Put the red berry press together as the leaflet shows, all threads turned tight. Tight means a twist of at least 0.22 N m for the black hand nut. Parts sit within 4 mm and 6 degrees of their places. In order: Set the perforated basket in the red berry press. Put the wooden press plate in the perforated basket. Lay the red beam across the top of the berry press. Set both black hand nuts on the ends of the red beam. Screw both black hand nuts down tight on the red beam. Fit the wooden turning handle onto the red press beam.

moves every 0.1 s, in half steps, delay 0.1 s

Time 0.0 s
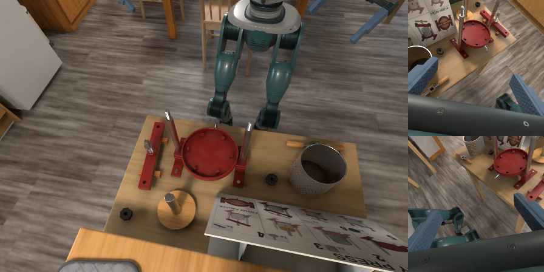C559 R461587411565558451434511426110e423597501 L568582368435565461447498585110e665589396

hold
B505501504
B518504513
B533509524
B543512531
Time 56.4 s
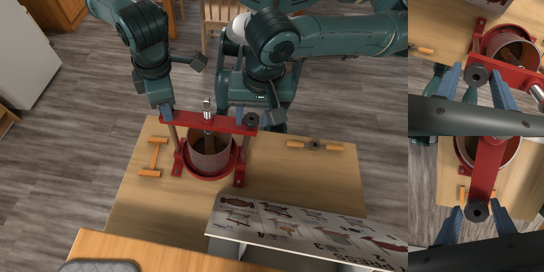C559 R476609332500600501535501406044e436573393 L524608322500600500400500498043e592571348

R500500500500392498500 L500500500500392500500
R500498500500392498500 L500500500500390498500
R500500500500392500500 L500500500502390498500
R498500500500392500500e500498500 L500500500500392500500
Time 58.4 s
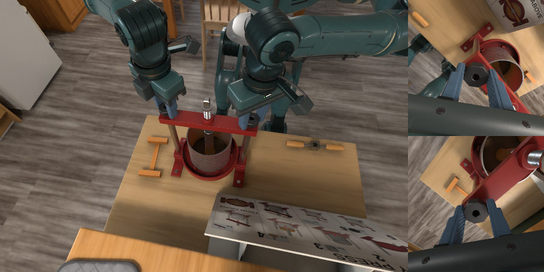C559 R476609332501600500565500424034e436570394 L524608322501600500407501464033e592570348

R498500500500608504500 L500500500500608502500
R498500502500608504500 L500500500500608502500
R498500502500610502500 L500500500500610502500
R498500502500610502500e498490504 L500500500500610502500
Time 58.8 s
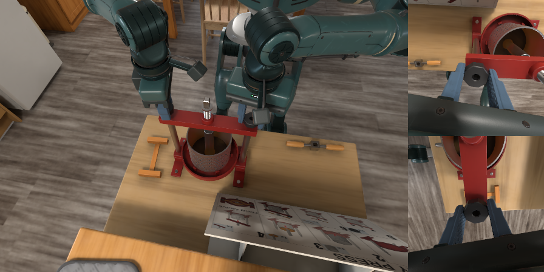C559 R476609332501600500488500401034e436570394 L524608322501600500411501545033e592570348

R498500502500610502500 L500500500502610502500
R498500502500610502500 L500500500502610502500
R498500502502610502500 L500500500502608502500
R498500502502610502500 L500500500502610502500
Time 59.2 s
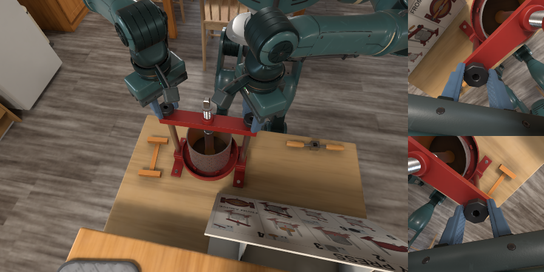C559 R476609332501600500418501443034e436569394 L524608322501600500474500596033e592570348

R500500504500608504500 L500500500502610502500
R500500504500610504500 L500500500502610502500
R500500504502610502500e502490500 L500500500502608502500
R500500504502610502500 L500500500502608502500
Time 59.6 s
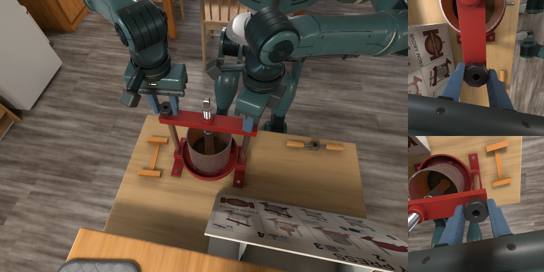C559 R476609332501600500403501523034e436568395 L524608322501600500554500584033e592570348

R500500504502608504500 L500500500502608500500
R500500504502608504500 L500500500502610500500
R500500502502608502500 L500500500500610500500
R500500502502610502500 L500500500500610500500
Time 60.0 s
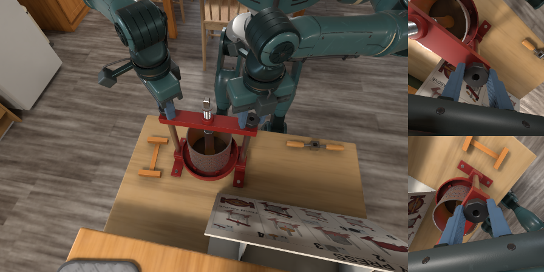C559 R476609332501600500452501587034e436567395 L524608322500600500599500516033e592570348

R502500502502610502500 L500500500500610500500
R502500502502608502500e502490500 L500500500500610502500
R502500502502602502500 L500500500500602502500
R502500502502564502500 L500500500500562500500
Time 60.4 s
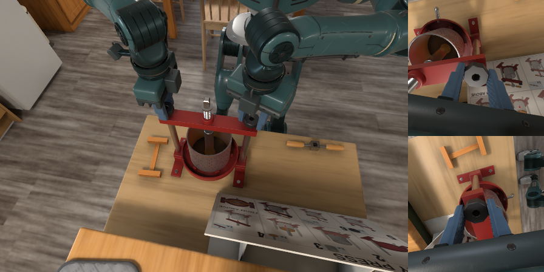C559 R476609332501600500532500595034e436566395 L524608322501600500578500438033e592570348

hold
L500500500500504502500
hold
hold
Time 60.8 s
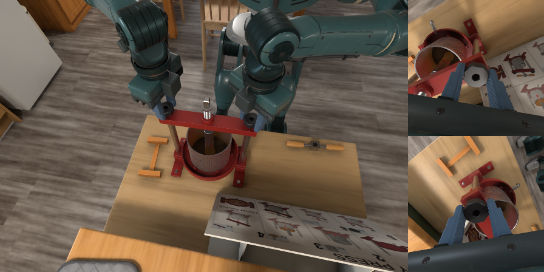C559 R476609332500600500549500587034e436565395 L524608322500600500566500425033e592570348

R502500502502500500510 L500500500500500500510
hold
hold
R500500500500498500500
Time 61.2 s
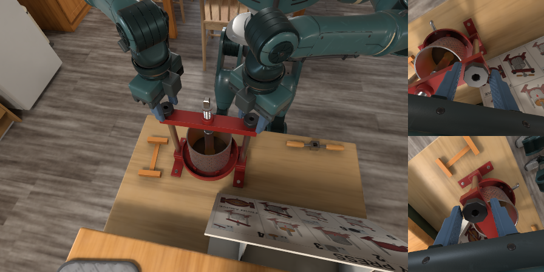C559 R476609332500600501549499587044e436565395 L524608322501600500566500425043e592570348

R498500498500492500500 L500500500502492500500
R498500500500454500500 L500500500502452500500
R500500500500412498500 L500500500500412500500e502508500
R500500500500394498500 L500500500498396500500
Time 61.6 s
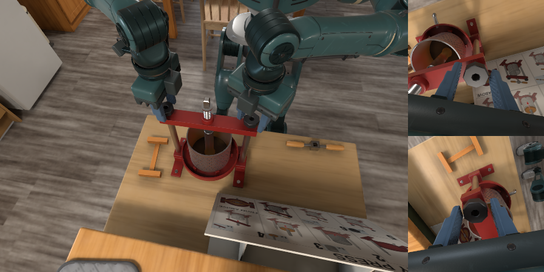C559 R476609332500600500526500597044e436566395 L524608322500600501583500444043e592570348

R500500500500392500500 L500500500500392500500
R500500500500390500500 L500500500500390500500
R500500500502390498500e500500500 L500500500500390498500
R500500500502392498500 L500500500500390498500
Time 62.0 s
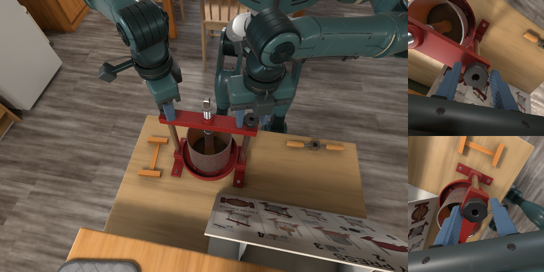C559 R476609332500600500446500584044e436567395 L524608322500600500597500523043e592571348

R500500500500390498500 L500500500500390500500
R500500500500390500500 L500500500500392500500
R500500500500392500500 L500500500500392500500
R500500500500392498500 L500500500500392500500
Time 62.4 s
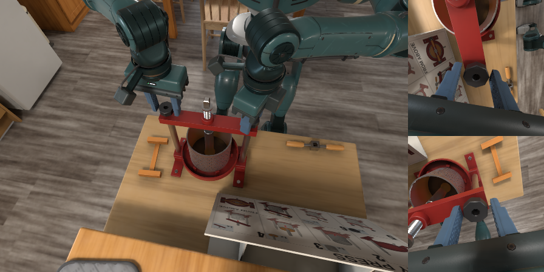C559 R476609332500600500401500516044e436568394 L524608322500600500548500588043e592571348

R500500500502390498500 L500500500500390500500
R500500500502390498500e502498498 L500500500500390498500
R500500498500392498500 L500500500500392498500
R500500500500392498500 L500500500500390500500
